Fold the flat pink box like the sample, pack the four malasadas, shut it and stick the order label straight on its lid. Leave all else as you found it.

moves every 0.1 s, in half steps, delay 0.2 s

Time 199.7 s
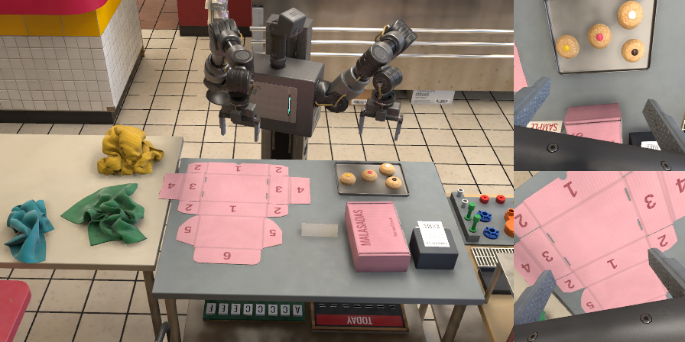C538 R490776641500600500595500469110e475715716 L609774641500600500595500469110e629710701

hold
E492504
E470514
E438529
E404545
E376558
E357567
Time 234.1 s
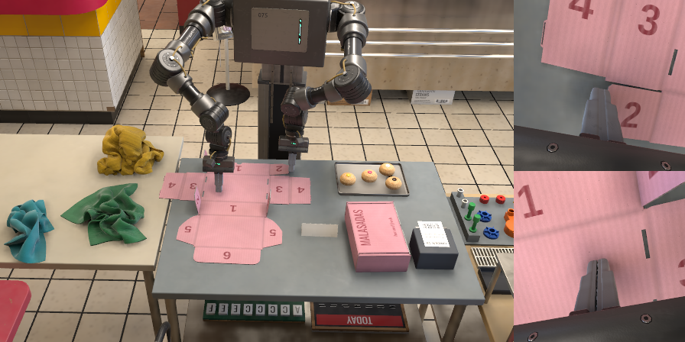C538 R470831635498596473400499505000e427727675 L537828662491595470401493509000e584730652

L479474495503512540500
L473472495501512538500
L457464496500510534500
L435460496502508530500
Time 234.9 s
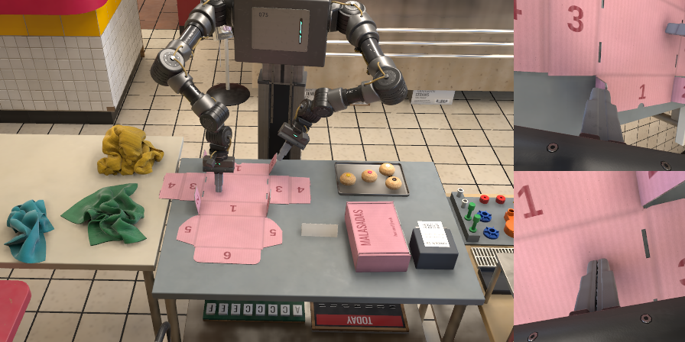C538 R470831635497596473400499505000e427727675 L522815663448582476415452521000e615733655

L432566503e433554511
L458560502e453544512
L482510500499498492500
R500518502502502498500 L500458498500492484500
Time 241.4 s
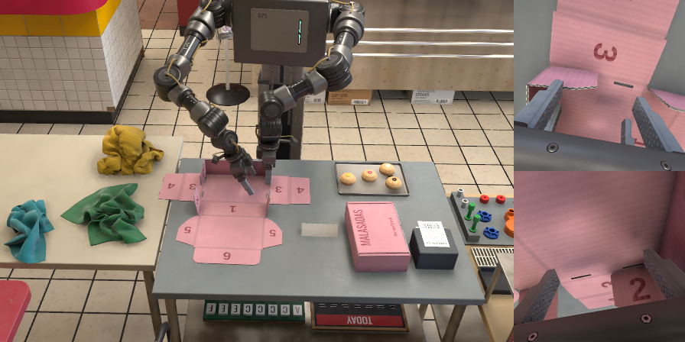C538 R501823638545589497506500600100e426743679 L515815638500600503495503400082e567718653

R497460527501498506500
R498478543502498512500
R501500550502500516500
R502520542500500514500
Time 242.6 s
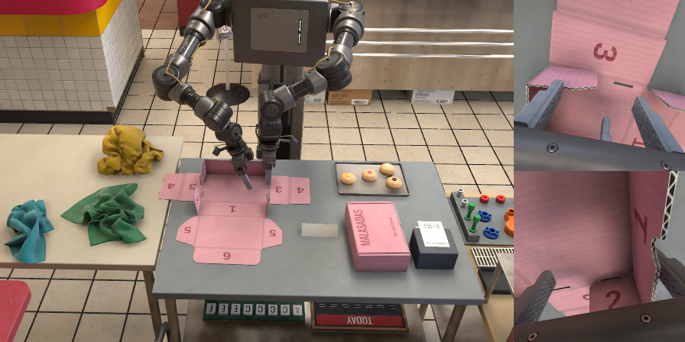C538 R500828647536593499505500600110e426745680 L515815638500600502495502400082e567718653

L499482492
R499526496 L500458482496500501500
L499452462488500502500
L499466450480500501500
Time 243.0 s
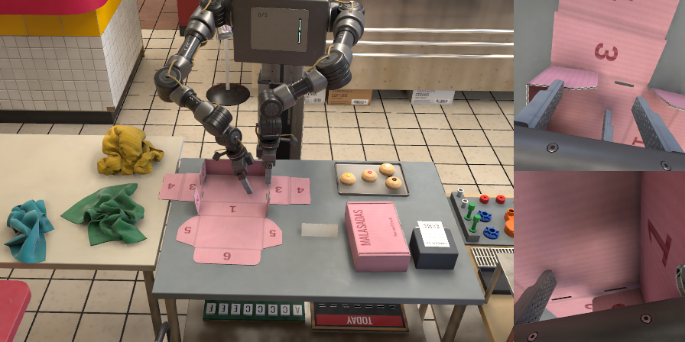C538 R500831647536593496505502600109e427747681 L515814638500600501495501400082e567718653

L500482436472500500500e496474499
L500494423468500500500
L499504413472500502500
L498512411478500501500
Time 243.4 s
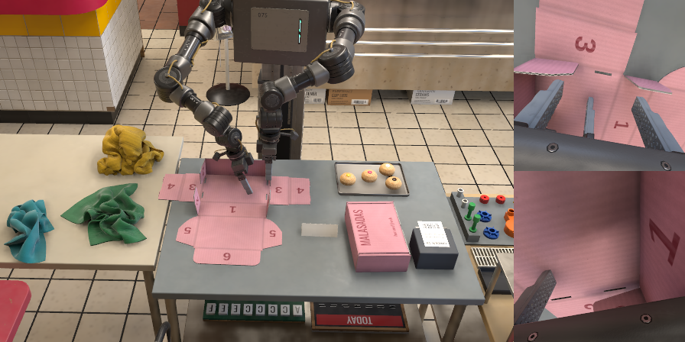C538 R500831646536593496505502600110e427747681 L515806630499599489495489401081e568712652

L500516421488500502500
L498514436494500501500
L499510460
hold
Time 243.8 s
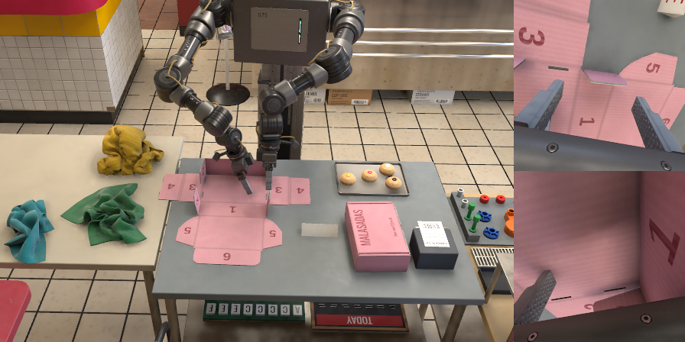C538 R500831646536593496505502600110e427747681 L515807614499596473495473404081e566713653

hold
hold
hold
hold
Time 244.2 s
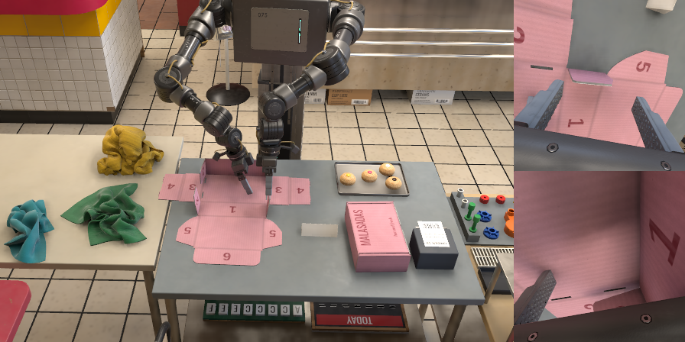C538 R500831646536593496505502600110e427747681 L515808610498596472495472404081e564714653

L499508494
hold
hold
hold
L500516488
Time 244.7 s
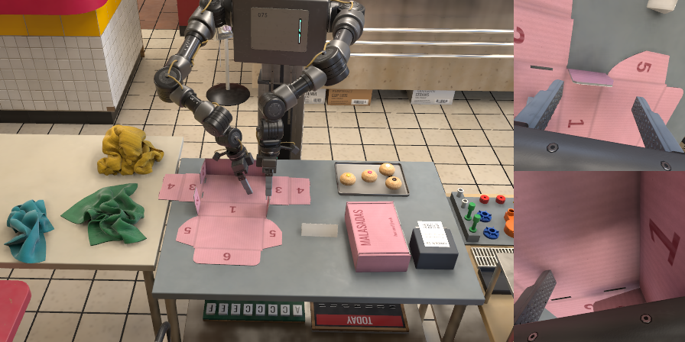C538 R500831646536593496505502600110e427747681 L515809610498596472495472404081e564715653

L500530484
L498558486
L499576490
L500576498
L500560502
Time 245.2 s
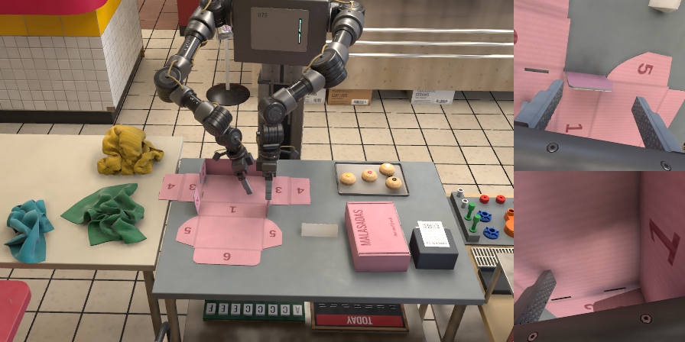C538 R500831646536593496505502600110e427747681 L515813608498596472495472404081e562719654

L501538510
L500520518
L501498520502500500500
L501486524
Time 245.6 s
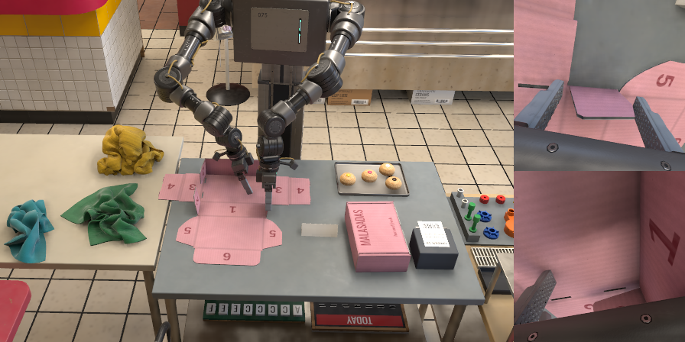C538 R500831646536593496505502600110e427747681 L515825610499596473495473404081e561728656

L500482528506502499500
L500480530508502499500
L501478536510502499500
L500476546516500500500
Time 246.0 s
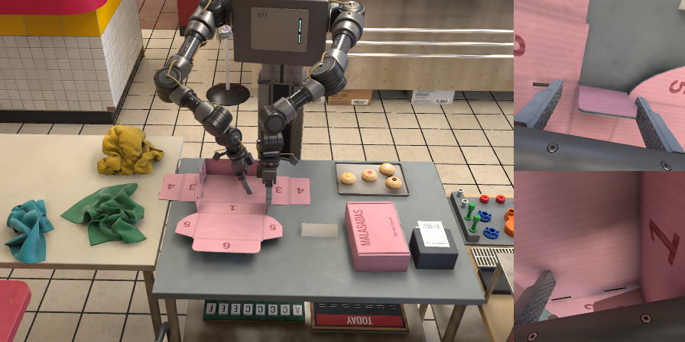C538 R500831646536593496505502600110e427747681 L515822614499596472495472404084e564725655

L499478555528500498500
L501482554540500497500
L499488553546502498500
L499494553546500498500
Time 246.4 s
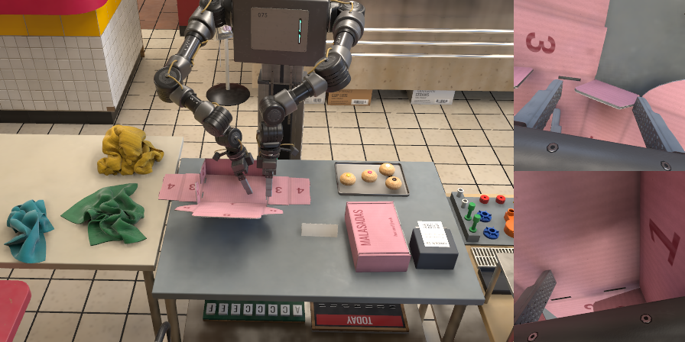C538 R500831646536593496505502600110e427747681 L515817620499597477495477403084e566720653

L500504559538500497500
L501516556524500497500
L501526540504502499500
R500518498 L502528516488502502500e521508493
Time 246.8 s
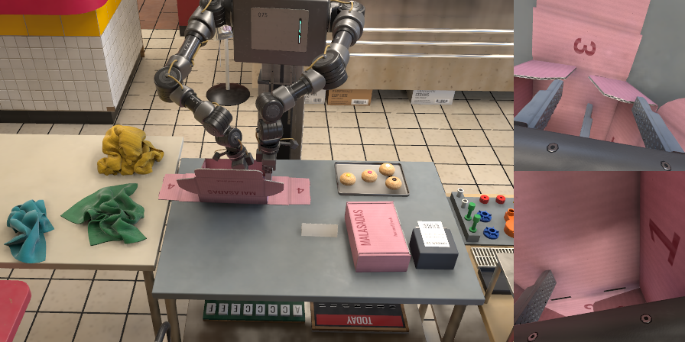C538 R500831646536593496505502600110e427747681 L515812631500600504495504400082e564719654

R500484498e501480490 L501524504488500502500e514504496
R500442498
R501398496
R498384500502500502460
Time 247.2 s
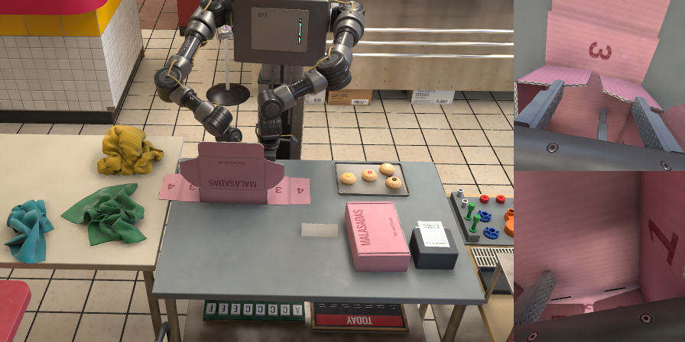C538 R499831647536593497505501600110e427747681 L515814636500600499495499400081e567719653

R494396499502500502460 L502518502
R486420498502496502460
R467450498498484502500
R452472500495468505460
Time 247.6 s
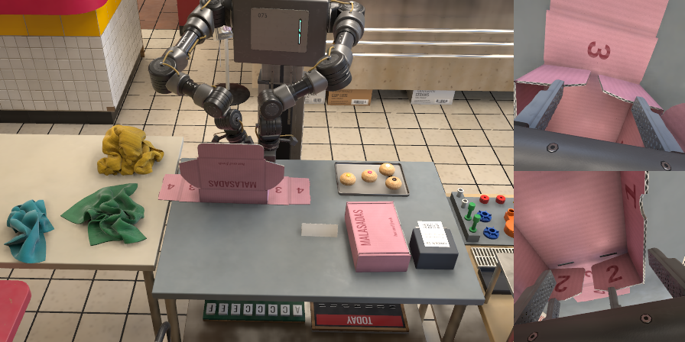C538 R499810647535594498505501600110e423735678 L515814636500600499495499400081e567719653

R439492500495460507460
R433498499495458507460
R429504499495460507460
R427504499495460507461
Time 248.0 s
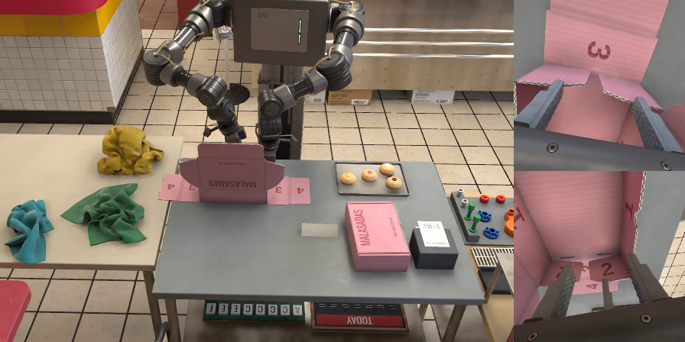C538 R491803647533595501488503599053e419728679 L515814636500600499495499400081e567719653

R429502499493460507500e475470509
R429502499493460509500e479460507
R429502497493460509500e481456507
R429504497495458507500e481464509
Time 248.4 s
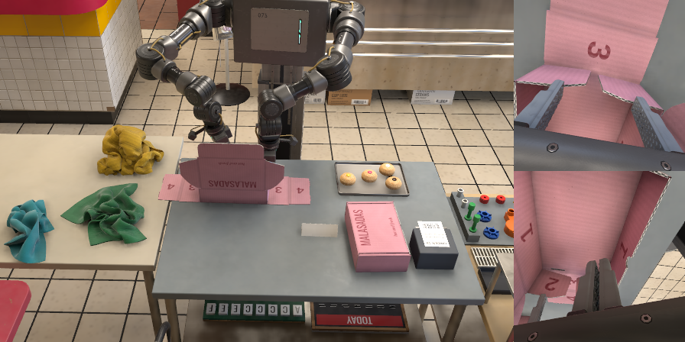C538 R477803647527596505460506592000e413723681 L515814636500600499495499400081e567719653

R429504495495458507500
R427506496495460507500
R423506494493460509500
R418508493493458509500
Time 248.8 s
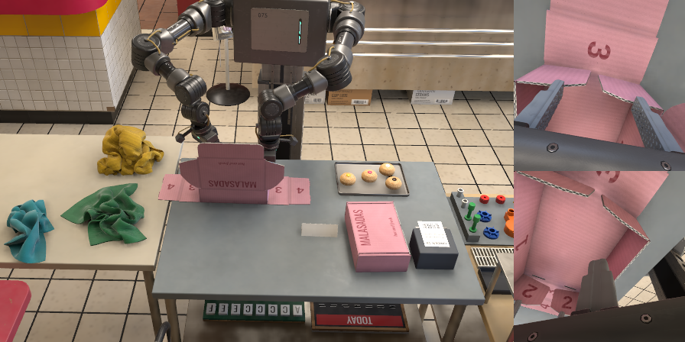C538 R463803647521598508436507577000e409716683 L515814636500600499495499400081e567719653

R416508489493458509500
R414508487495460507500
R414510487495460507500
R413510485493460507500
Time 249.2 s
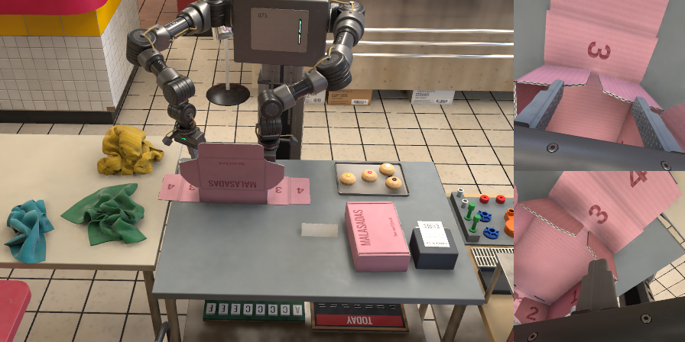C538 R447804646513599508417507555000e405713686 L515814636500600499495499400081e567719653

R413510485493458507500
R413512485493458509500e485486512
R420516486493458509500e487494512
R427524485493460507500e485506510
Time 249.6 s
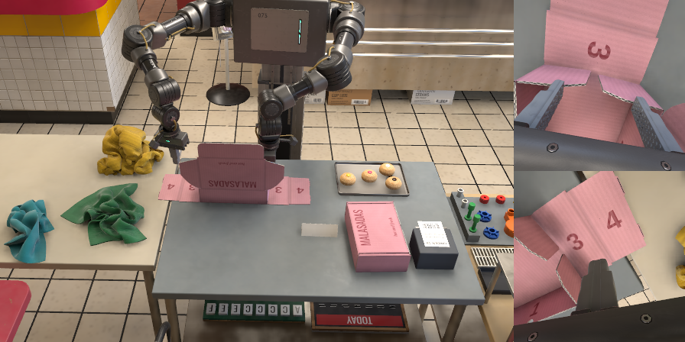C538 R430806644507600506405505531000e401711689 L515814636500600499495499400081e567719653

R438548488495468505500
R448570491497480504500
R469578492498490502500
R485572494
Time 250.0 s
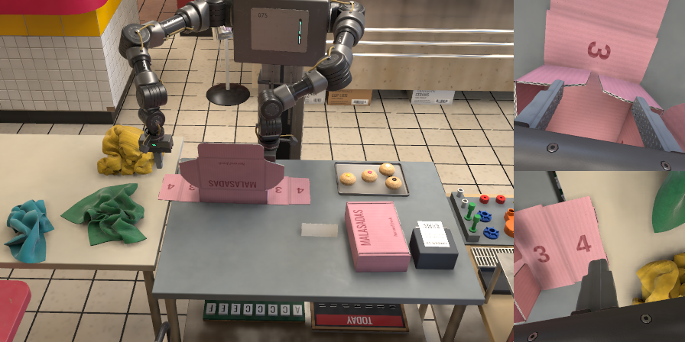C538 R416811642501600503400501504000e399712691 L515814636500600499495499400081e567719653

R497546496
hold
hold
hold
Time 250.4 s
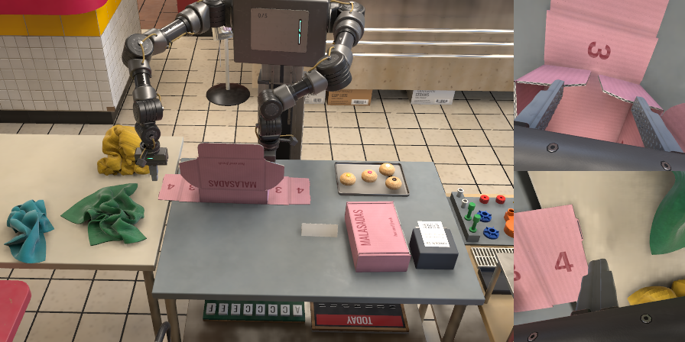C538 R411823642500600502400500500000e401720690 L515814636500600499495499400081e567719653

hold
hold
R501520496
R501538496
R501546496
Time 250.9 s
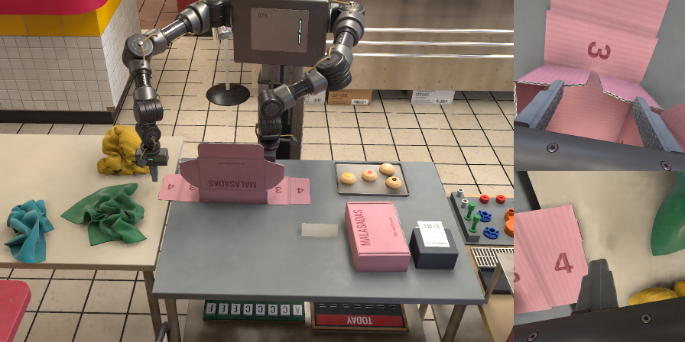C538 R411824642500600502400500500000e401720690 L515814636500600499495499400081e567719653

R501538496500498500500
R501526496
R504518497
R508510497
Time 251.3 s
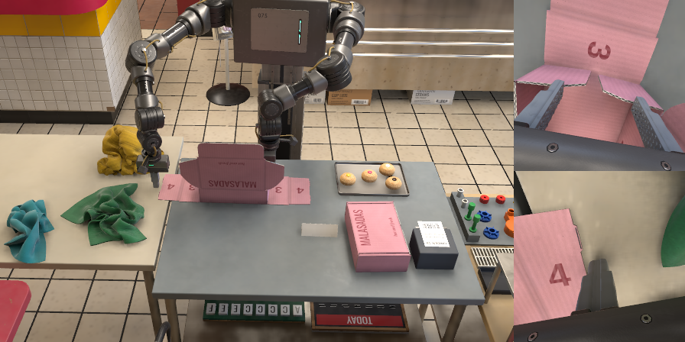C538 R412831641500600502400500499000e403725689 L515814636500600499495499400081e567719653

R512506496
R516504496
R516504496498500498500
R512502496487500496500
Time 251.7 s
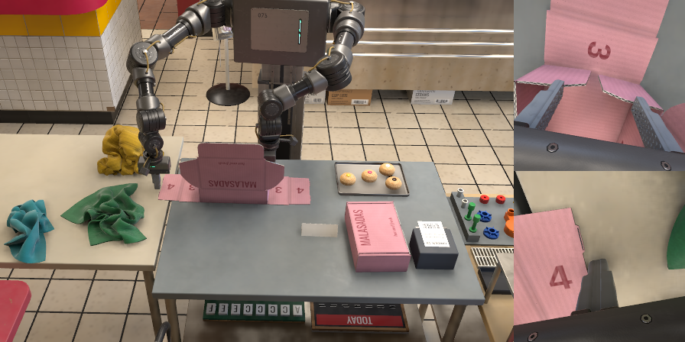C538 R413832641499600501400499499000e404726688 L515814636500600499495499400081e567719653

R506498497475500491500
R506494497467500482500
R508490497467502476500
R508486497468504472500
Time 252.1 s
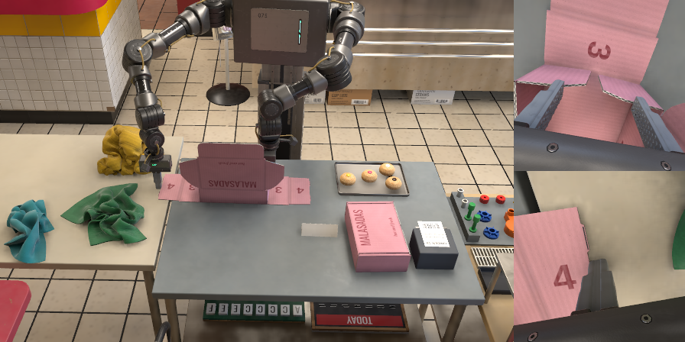C538 R414832641502599490400502500000e399726693 L515814636500600499495499400080e567719653

R509484495472504469500
R510482497477504467500
R512478496481506464500
R514474496485508462500
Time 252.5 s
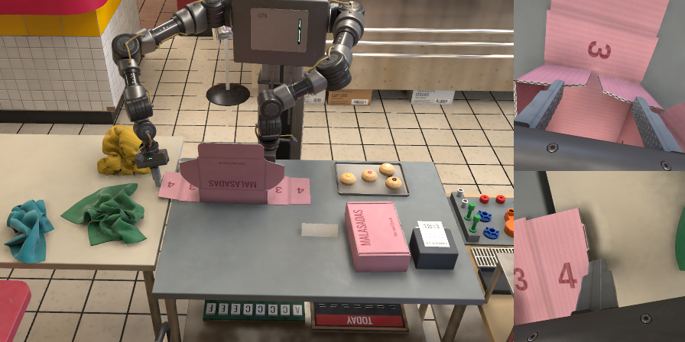C538 R414829641520593470402521500000e386727707 L515814636500600499495499400080e567719653

R516468496487508461500
R522458497489510465500
R530450496492510469500e482492535
R538444495495506476500
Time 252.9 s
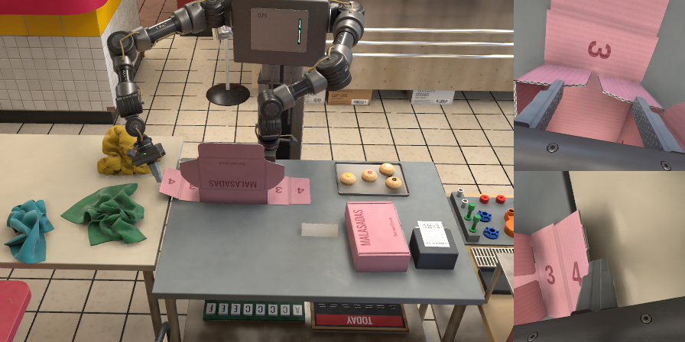C538 R417824641540582459410544502000e380729718 L515814636500600499495499400080e567719653

R544442494498502484500
R551444491
R549450490
R535470489
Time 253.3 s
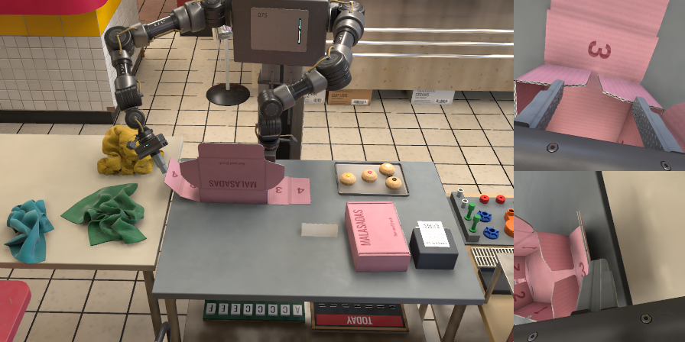C538 R424812640549574455418557504000e377727724 L515814636500600499495499400080e567719653

hold
hold
hold
R500502498
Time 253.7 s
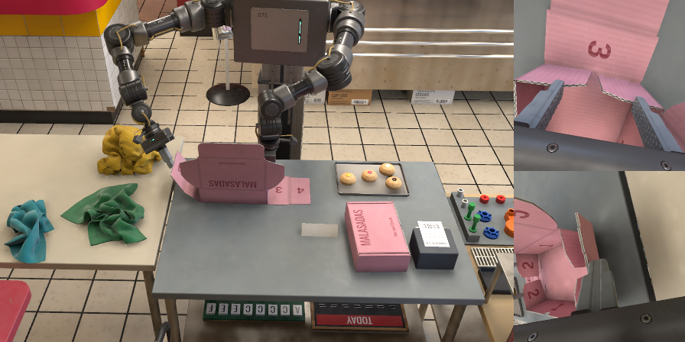C538 R429807639549574455418557504000e377725723 L515814636500600499495499400080e567719653

R504500497500500500540 L502518502504500499488
R528488496500500500540
R558476492502500498540 L503518504
R582476491502498498540
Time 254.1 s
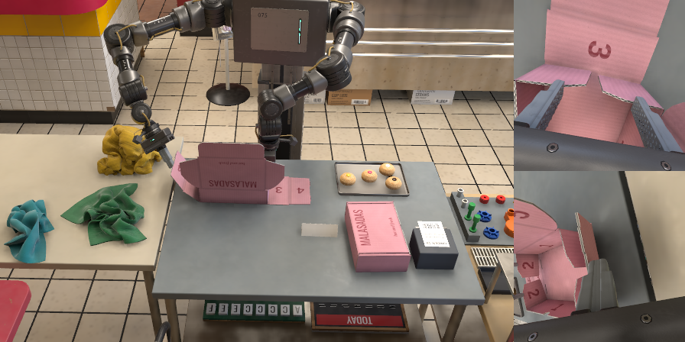C538 R429807639549574455418557504000e377725723 L515815636500600500495500400073e567719653

R590488492500500500540
R586504493500500500532e521508461 L502512502
R580514496500500500515e525512458
R572526495e527516458
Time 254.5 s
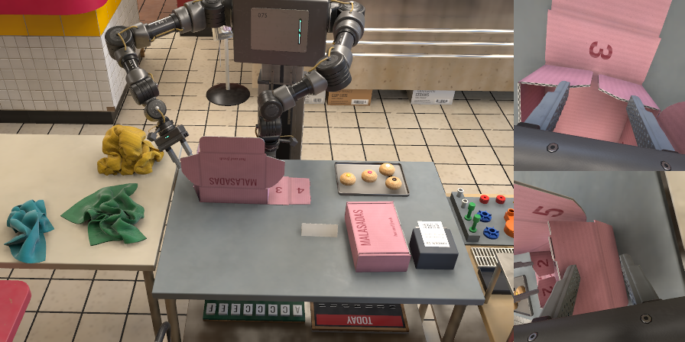C538 R445803638550574455418557504056e379725719 L515815636500600500495500400068e567719653

R566538495501500504500e531528460 L500512502
R548546498502500516500e534522455
R530548498502498528494e538512451
R514546498503498536500
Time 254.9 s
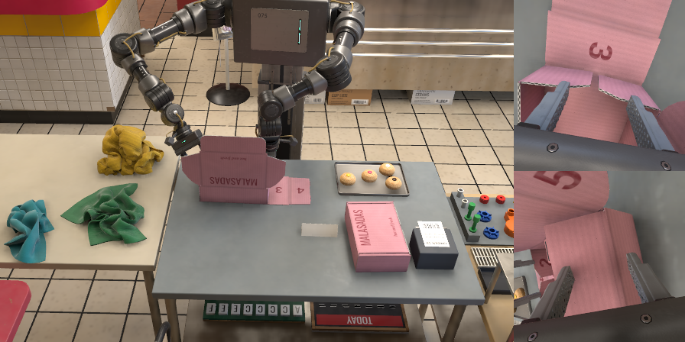C538 R458808638548575455417556504063e384728710 L515815636500600500495500400068e567719653

R508548501503498538492
R504544499503500538500
R504540499503500538491
R500536498503500538500
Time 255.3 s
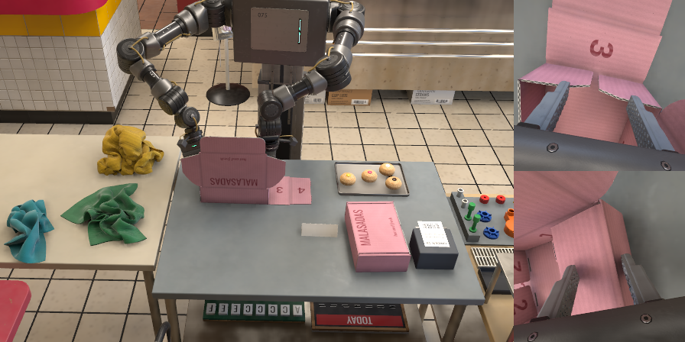C538 R460816638529585455406534504051e392729701 L515815636500600500495500400068e567719653

R498536500505498538490
R492538499505498536492
R492540499504498530500
R486534498503500520500
